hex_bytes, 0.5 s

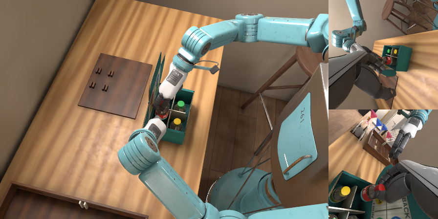R 60 832 515, -17 99 -1, -56 -10 -82, 17, tips 15 30 125, 21 62 126, 4 63 125. L -2 792 378, -35 90 27, -61 0 -79, 57, tips 15 -11 125, 21 -83 126, 4 -83 125. Base. Camera 997, 6 86 51, 100 -7 0

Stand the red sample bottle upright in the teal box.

8297B9AC87E57E5802F8F800800800800800800800800800800800800800800800680800800800800800800800800800800800800
